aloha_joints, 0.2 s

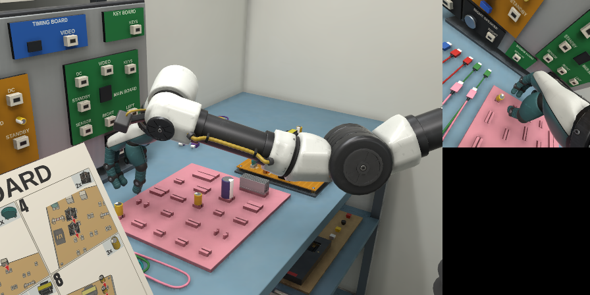R joints 66 -13 47 -26 -76 32, 736 -140 73, -1 0 -100, 92 -39 -1, 28, tips 15 26 124, 24 68 125, 6 68 126, -10 40 66, -22 39 59. Torso joints 246. Base. Camera 420 589 489, 17 -90 -40, -98 -20 3
[1.156, -0.230, 0.825, -0.458, -1.318, 0.553, 0.29, 0.015, 0.026, 0.124, 0.024, 0.068, 0.125, 0.006, 0.068, 0.126, -0.010, 0.040, 0.066, -0.022, 0.039, 0.059, 0.246, 0.000, 0.000, 0.000]

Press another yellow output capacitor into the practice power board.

[1.199, -0.247, 0.678, -0.472, -1.219, 0.597, 0.29, 0.015, 0.026, 0.124, 0.024, 0.068, 0.125, 0.006, 0.069, 0.126, -0.010, 0.040, 0.066, -0.021, 0.039, 0.059, 0.246, 0.000, 0.000, 0.000]
